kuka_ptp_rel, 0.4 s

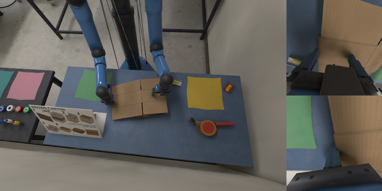R joints -7 17 81 -1 -98 7, 539 -166 13, 0 -2 -100, 0 100 -2, 0. L joints 5 19 95 9 -114 -1, 539 222 109, 1 -14 -99, 0 -99 14, 94. Torso joints 701. Base. Camera 894 133 1067, -35 -3 -94, 7 100 -6

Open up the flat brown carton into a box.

R: PTP_REL {A1 0.21, A2 -0.15, A3 0.30, A4 0.51, A5 0.04, A6 -0.16}
R: GRIP(0.4)
L: PTP_REL {A1 1.73, A2 -0.80, A3 2.45, A4 4.11, A5 0.17, A6 0.21}
